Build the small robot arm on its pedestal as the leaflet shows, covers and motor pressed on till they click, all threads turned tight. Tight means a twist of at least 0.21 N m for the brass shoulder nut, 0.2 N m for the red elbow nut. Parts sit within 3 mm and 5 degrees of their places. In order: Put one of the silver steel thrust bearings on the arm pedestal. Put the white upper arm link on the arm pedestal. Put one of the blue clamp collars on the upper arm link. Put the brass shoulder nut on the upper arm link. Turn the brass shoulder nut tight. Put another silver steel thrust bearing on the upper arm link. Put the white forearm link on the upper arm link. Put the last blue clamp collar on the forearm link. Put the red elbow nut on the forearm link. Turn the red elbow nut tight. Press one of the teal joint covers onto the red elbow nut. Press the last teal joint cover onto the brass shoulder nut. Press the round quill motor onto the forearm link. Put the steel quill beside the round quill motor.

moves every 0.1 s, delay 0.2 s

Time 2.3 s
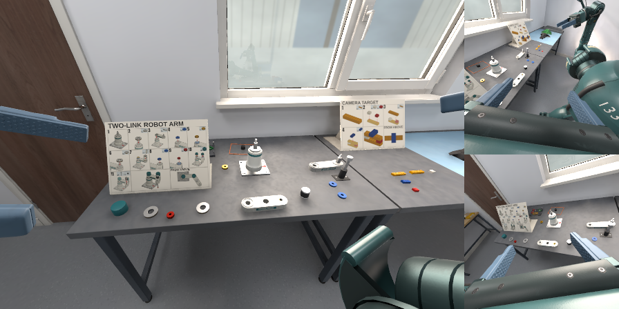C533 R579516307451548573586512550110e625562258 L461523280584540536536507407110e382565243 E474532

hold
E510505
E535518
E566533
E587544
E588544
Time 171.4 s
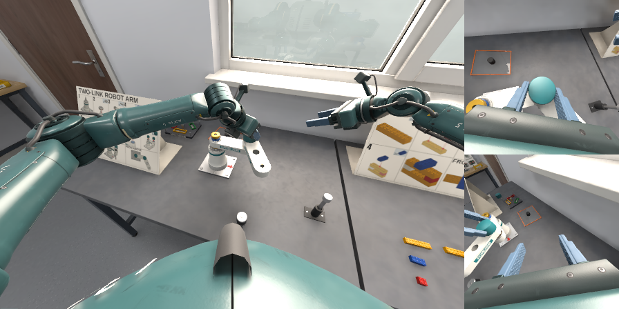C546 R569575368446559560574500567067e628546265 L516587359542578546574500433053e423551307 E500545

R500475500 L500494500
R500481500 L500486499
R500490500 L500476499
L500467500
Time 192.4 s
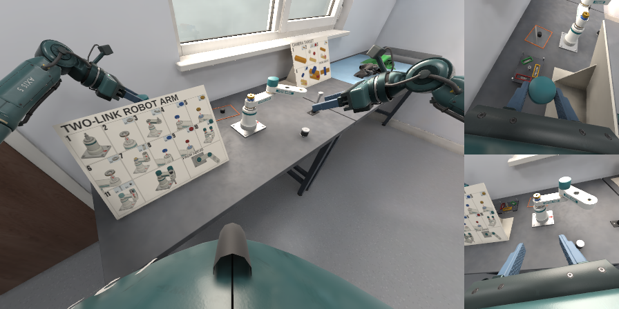C546 R569562368446559560574500567067e628543266 L420571385551574544565500424050e388548288 E500545

B524461524
B525461524
B525462524
B524462523
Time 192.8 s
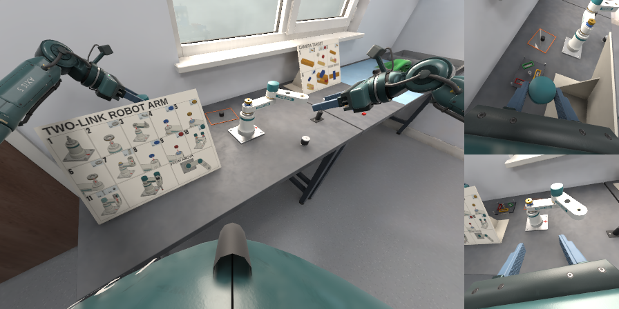C546 R569562368446558560574500567067e628543266 L420571385551574544565500424050e388548288 E500545

B523462523
B523463523
B522464522
B522465521
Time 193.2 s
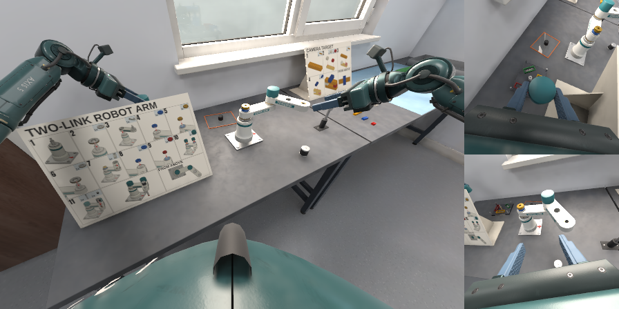C546 R569562368446558560574500567067e629543268 L420571385551574544565500424050e390548288 E500545

B521467520
B519469519
B518470518
B517472516
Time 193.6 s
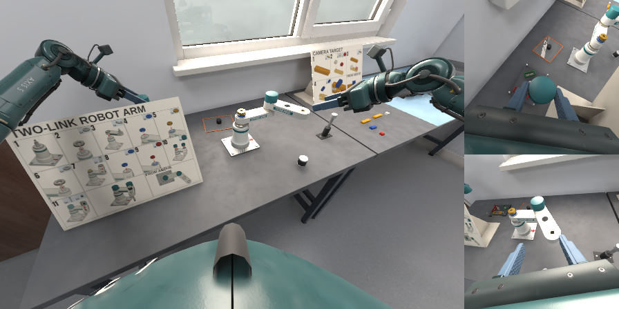C546 R569562368446558560574500567067e627543266 L420571385551574544565500424050e388548288 E500545

B516474515
B514477514
B513479513
B511481512
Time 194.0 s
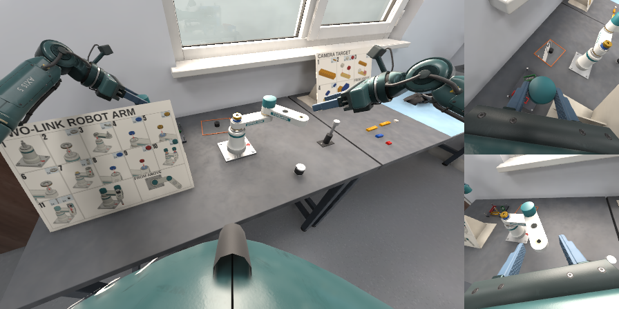C546 R569562368446559560574500567067e628543266 L420571385551574544565500424050e388548288 E500545

B510484510
B508487508
B506490506
B505492504
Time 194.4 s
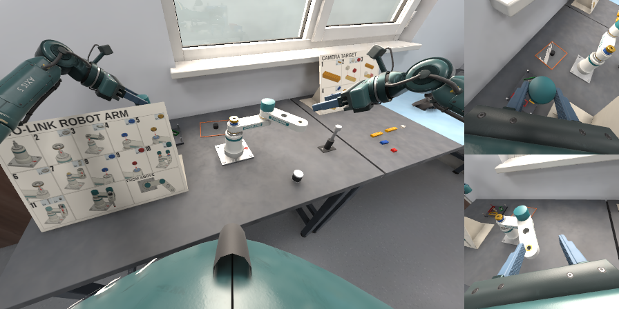C546 R569562368446558560574500567067e627543266 L420571385551574544565500424050e388548288 E500545

B503495503
hold
hold
hold
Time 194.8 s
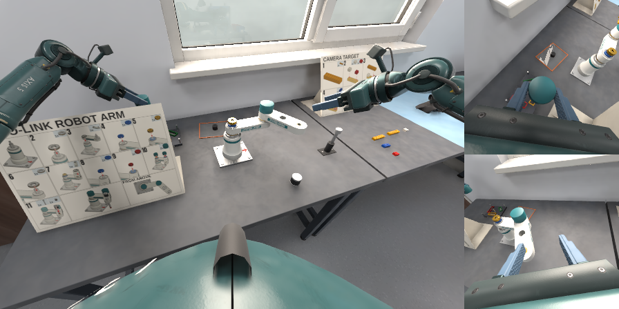C546 R569562368446558560574500567067e627543266 L420571385551574544565500424050e388548288 E500545

hold
hold
hold
R497504494499501499484 L501491500
R494509486498503498500 L503482499500499500500
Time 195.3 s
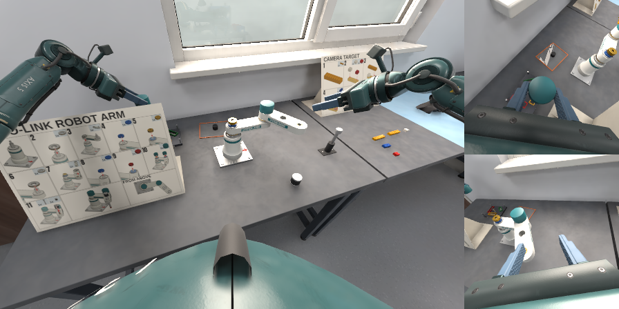C546 R569562368446558560574500567067e628543266 L420571385551574544565500424050e388548288 E500545

R489515477496505497500 L511473496500497500500
R486520470494507496500 L520470493500496500500
R484524466494508495500 L533478490500497500500
R483527464493509495500 L543490487500497500500
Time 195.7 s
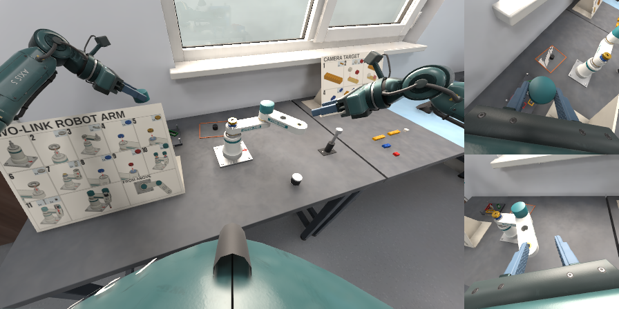C546 R566566362450562560577500564051e629543263 L422564384550574545567500426050e388545288 E500545

R484531465492510496500 L548498486500497500500
R485535468492511496500 L549502485500497500500
R488541473491511496500 L550503485500497499500
R492544479492511496500 L549503485500497499500
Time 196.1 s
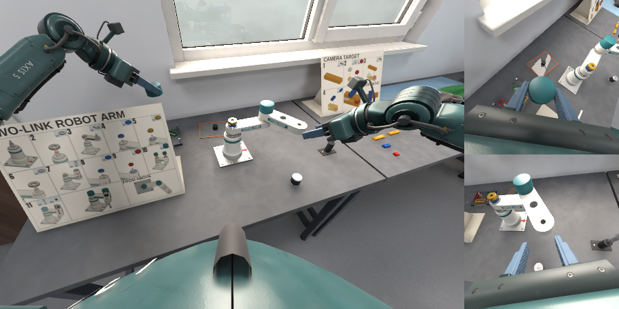C546 R559578347463571560585500553051e631543259 L439558379547574548571501429050e388544288 E500545

R496543486493510497500 L548503485499497500500
R498538492494508498500e493510512 L549502485499497500500
R500530497495506498500e495507510 L549502485500497500500
R500520499497504499500 L549503485500497500500
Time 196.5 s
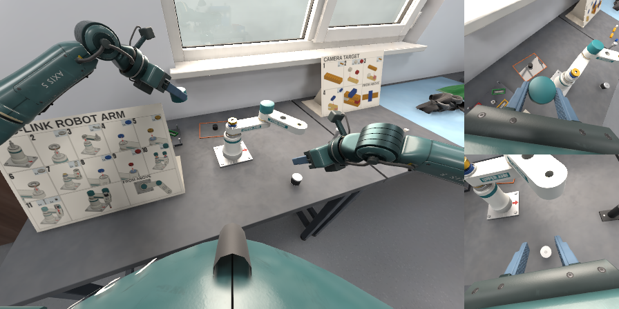C546 R555596338477580556593500538051e629548262 L461559372545574550574500433050e391545291 E500545

R500510499 L548507485500497500500
R501503500 L545512486500497500500
L534523490500497499500
L521531494500497499500
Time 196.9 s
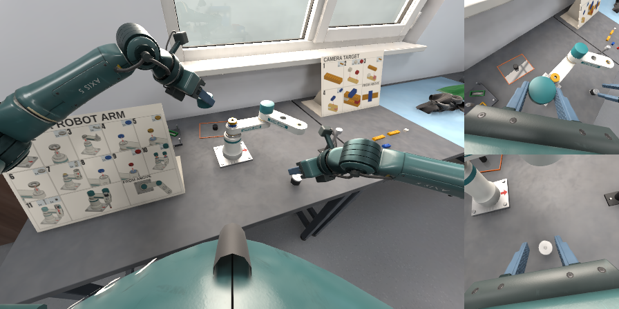C546 R555606337482583553595500532051e627551265 L482561366542574552577500436050e400544298 E500545

L510528497500497500500
L503520499
L500510500
hold
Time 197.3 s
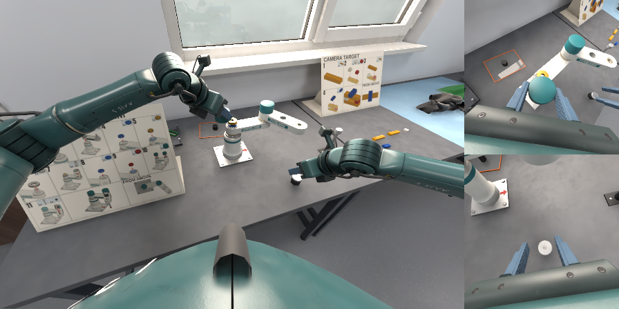C546 R555606337482583553595500532051e627551265 L493572363540574554580500440050e406549301 E500545

L500500500
hold
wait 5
L505500506
L511501514
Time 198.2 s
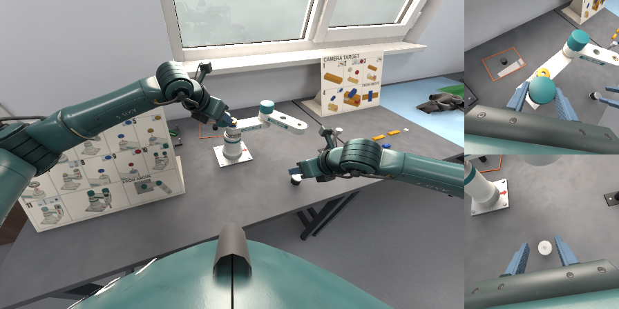C546 R555606337482583553595500532051e627551265 L493575363540574554580500440050e406551300 E500545

L515503518
L515504519
L512503515501499500500
L508503510
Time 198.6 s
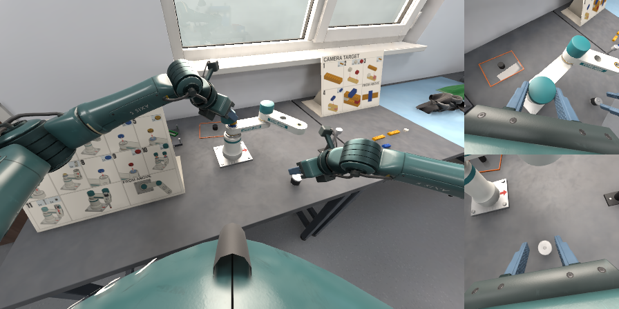C546 R555606337482583553595500532051e627551265 L497576369540575553580500440050e411551303 E500545

L504507505
L501510502
L500511501
L500511500
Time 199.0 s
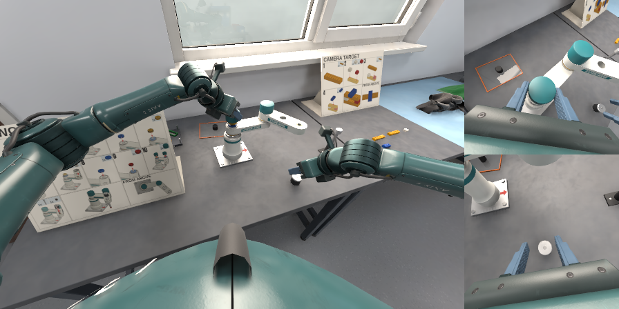C546 R555606337482583553595500532051e627551265 L500578373539574554581501441050e416551305 E500545

L500510500
L500507500
L500505500
L500506500
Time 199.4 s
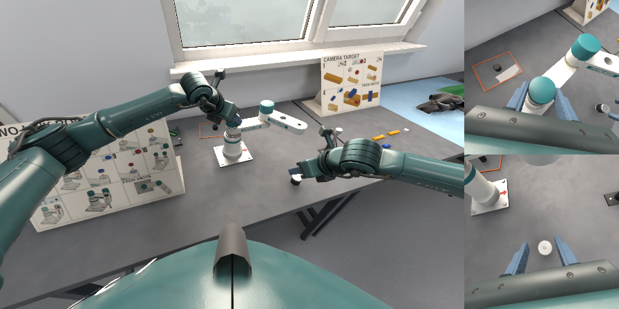C546 R555606337482583553595500532051e627551265 L501583373540574554581500441050e416554304 E500545

L500507500
L500511500
L500514500
L500515500
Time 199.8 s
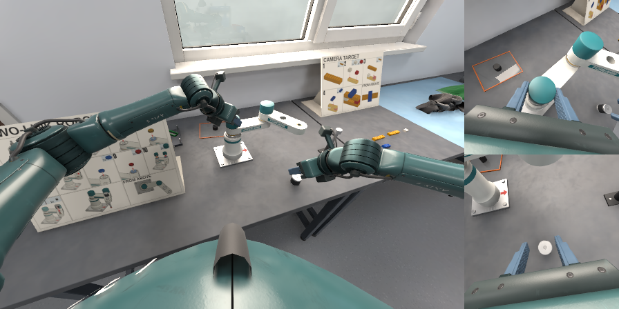C546 R555606337482583553595500532051e627551265 L500584373539573555581501441050e416555305 E500545

hold
hold
L501509500
L501503500
L501500500
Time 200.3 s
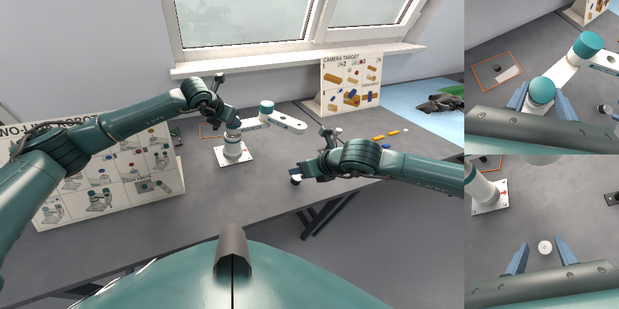C546 R555606337482583553595500532051e627551265 L500584373540573556581501441050e415555304 E500545

L501498500e501493502
L501497500e501493502
hold
hold
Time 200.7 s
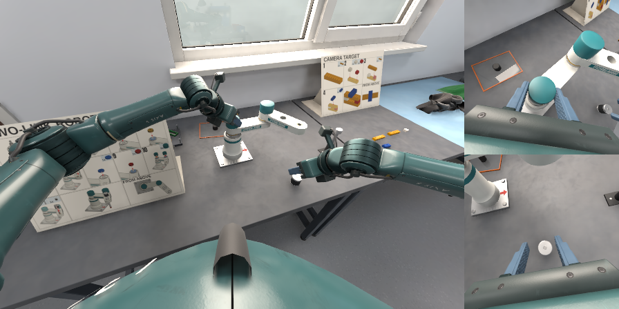C546 R555605337482583553595500532051e627551265 L500584373540573555581500441050e415554304 E500545

L500500500500500500500
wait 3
R501509498 L500500500500500500517
R502519497
R502524498
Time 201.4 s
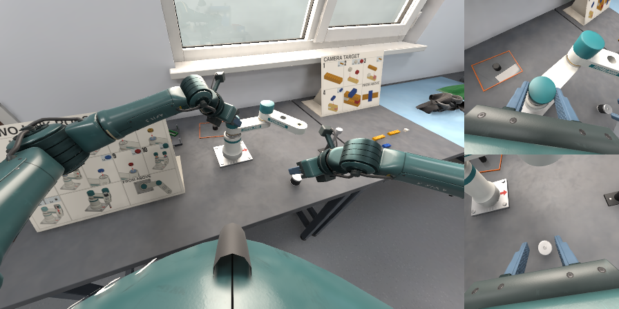C546 R555605337482583553595500532051e627551265 L500584373540574555581500441050e415554304 E500545

R501525499 L500499500
R500519500 L500493500
R500511500500500500471 L501486499499500501500
L500480499
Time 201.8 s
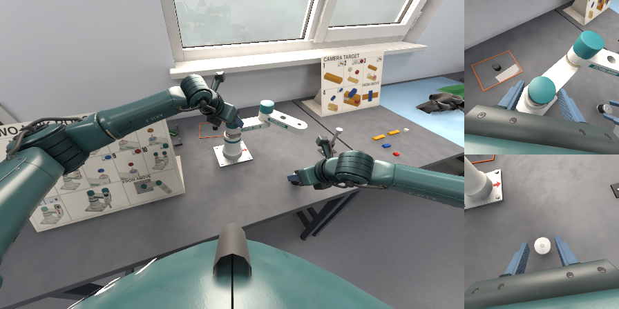C546 R556616336482583553595500532051e627555264 L500584373540574555581500441067e415553304 E500545

R500502500 L500478500
L500483500
L500489500
L500494501
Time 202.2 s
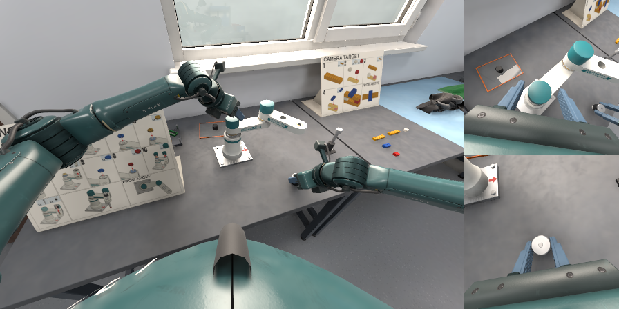C546 R556618336482583553595500532033e627555265 L500575373539574554581501441067e416549306 E500545

hold
hold
hold
R500495500 L502493498498501501500
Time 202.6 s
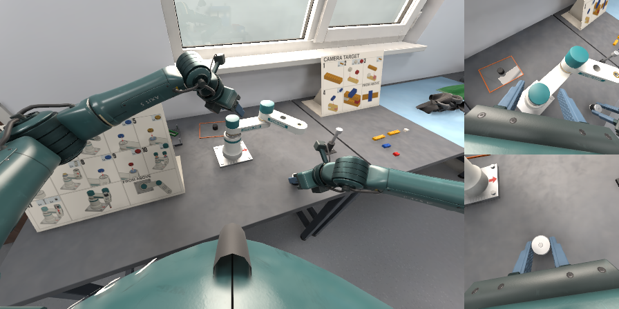C546 R556618336482583553595500532033e627555265 L500573373539574554581501441067e416548306 E500545

R500487500 L504484495497501502500
R500473501 L506474493495501503500
R500461500 L507470492494501504500
R500452500 L507473493495501504500
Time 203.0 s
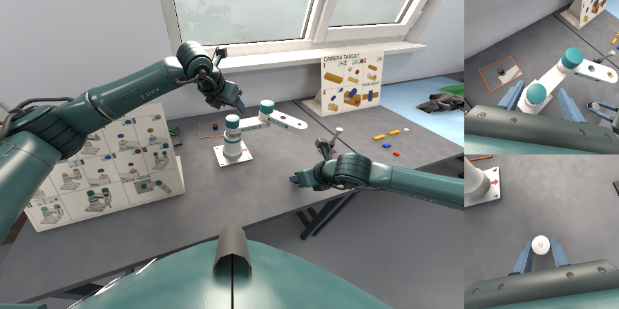C546 R556614336482583553595500532033e627554264 L502568371538577551580500440067e418546306 E500545

R500447501e502481501 L504481494496501503500
R500445501500501499500e501479504 L501490497
R500445502e500483505
R497447508e494486513
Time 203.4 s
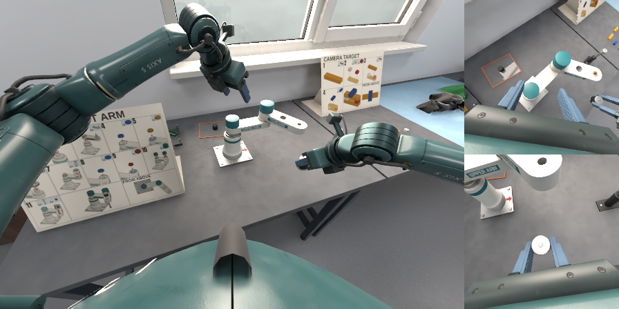C546 R556592336482583553595500532033e628548264 L504558369535582545579500439067e423537308 E500545

R494450516e490486521
R490460529
R486472540
R484488545
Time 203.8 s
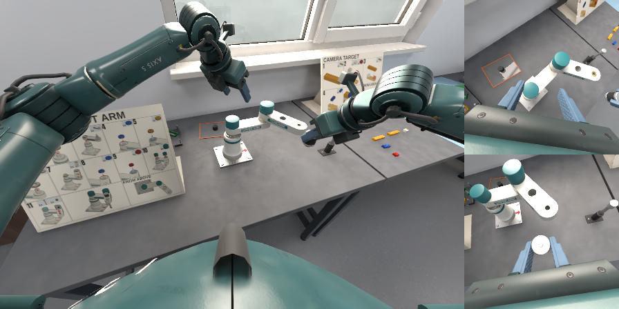C546 R554570341483583553595500531033e626541269 L504558369535582545579500439067e423537308 E500545

R484500543
R488506534
R492506522
R496504510
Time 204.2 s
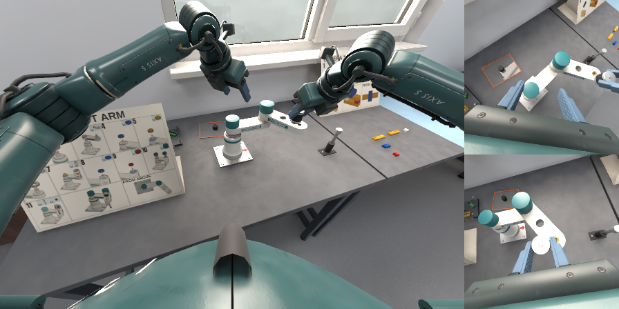C546 R547566359482583552595500532033e616540284 L504558369535582545579500439067e424537308 E500545

R499502503
hold
hold
hold
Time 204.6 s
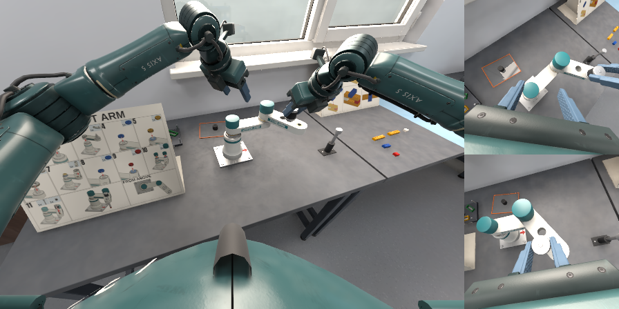C546 R546568363482583553595500531033e613541288 L504558369535582545579500439067e423537308 E500545

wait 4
R499499506
R497500512
R495501516
R496502517
R497502513
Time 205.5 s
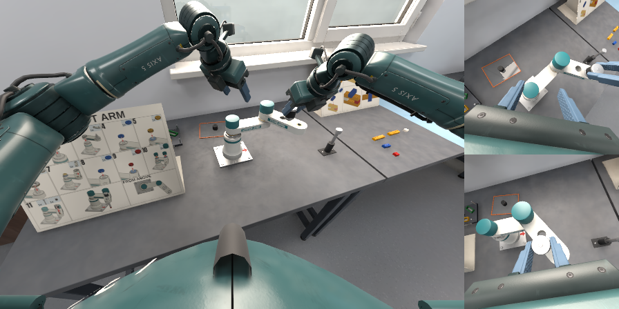C546 R545568365482583553595500532033e611541289 L504558369535582545579500439067e423537308 E500545

R498502508
R498503504
R499504502
R500505500
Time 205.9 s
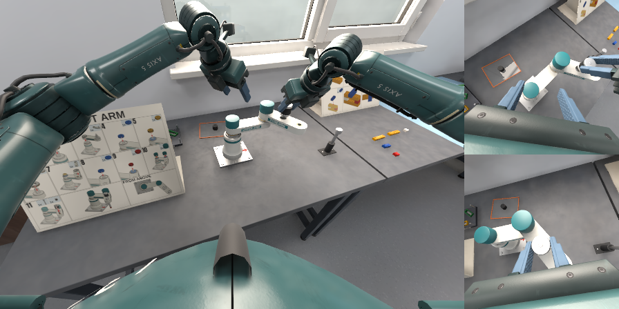C546 R544569371482583553595500531033e608541292 L504558369535582545579500439067e423537308 E500545

R500505500
R500506500
R500506500
R501508500e501501499
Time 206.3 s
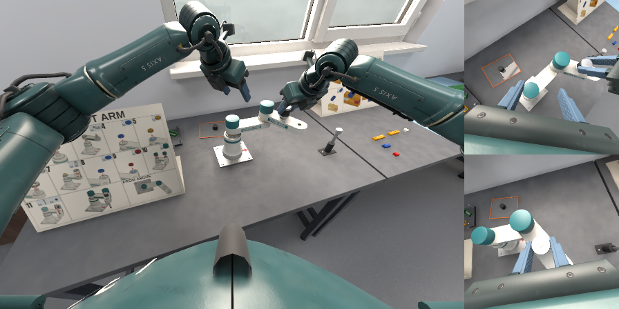C546 R544571372482583553595500531033e607542292 L504558369535582545579500439067e423537308 E500545

R501509500e501501499
R501511500e500502500
R501513500
R501513500
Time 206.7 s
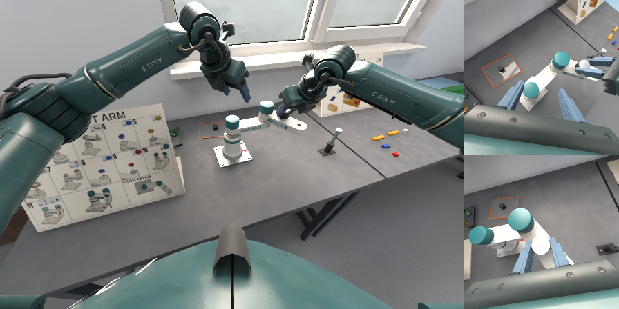C546 R543573372482582554595500531033e608543292 L504558369535582545579500439067e423537309 E500545

hold
R500507500
R500501500
R500498500
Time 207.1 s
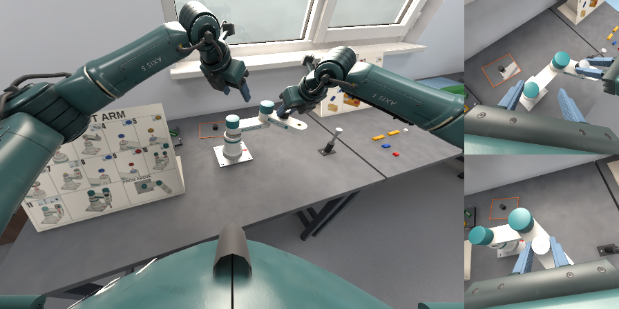C546 R544573372481582554595501531033e609543292 L504558369535582545579500439067e424537309 E500545

R500496500
hold
R501496500
hold
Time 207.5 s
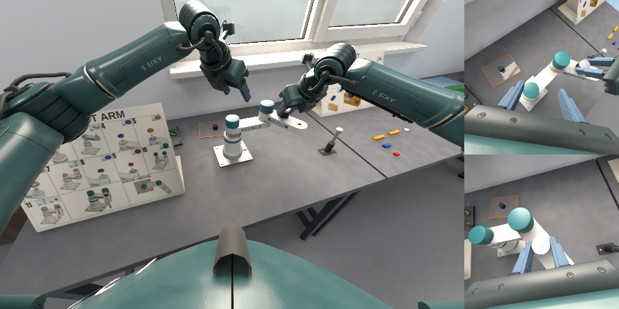C546 R543573372482583553595501531033e608542292 L504558369535582545579500439067e423537308 E500545

hold
R500499500
hold
R500499499500500500500
hold
R500500500
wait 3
R500500500500500500517
hold
hold
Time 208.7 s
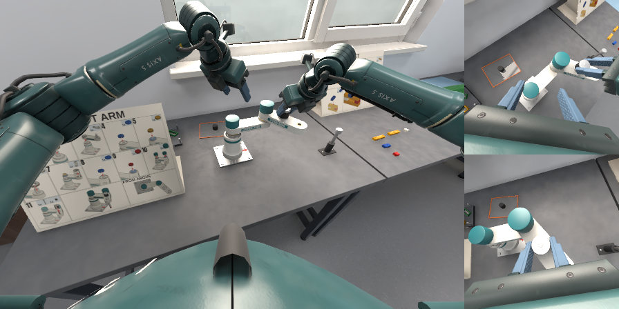C546 R543573372482583553595501532033e608542292 L504558369535582545579500439067e423537308 E500545

hold
hold
hold
R500499500
R500493500
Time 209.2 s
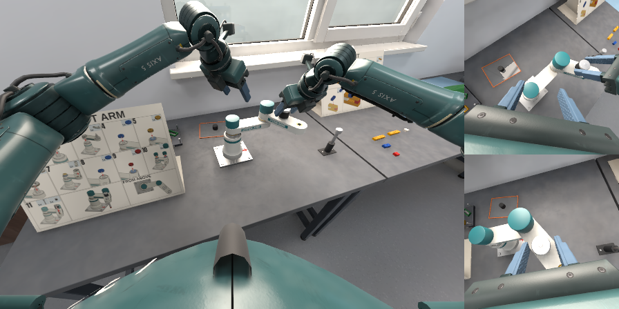C546 R543573372482583553595501532050e608542292 L504558369535582545579500439067e423537308 E500545

R500486500
R500481500
R502478500500501499492
R511477501498503499500
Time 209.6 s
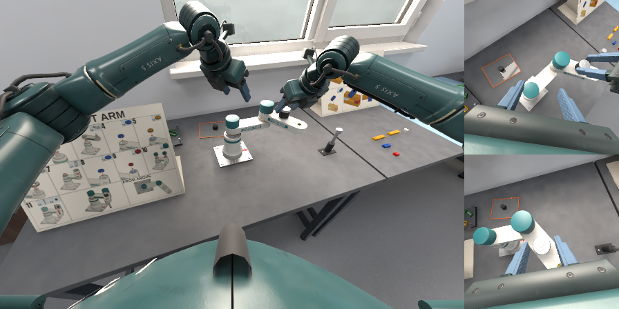C546 R543568372482583553595501532050e607540293 L504558369535582545579500439067e423537308 E500545

R521481502495505499500
R535493505494506498500
R545506506494506498500
R549512506494506498500
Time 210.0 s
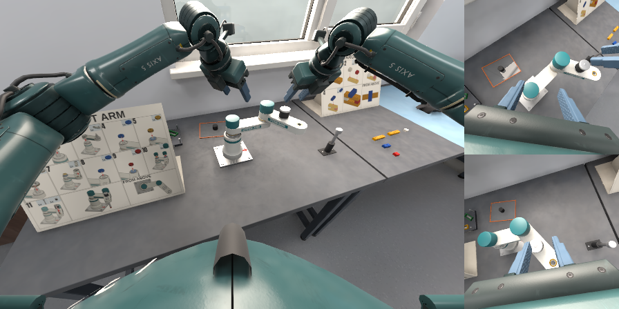C546 R550560372486586550596501527042e607536293 L504558369535582545579500439067e424537308 E500545

R550513506494506499500
R549513506494507499500
R549512506494507499500
R550512507494506498500
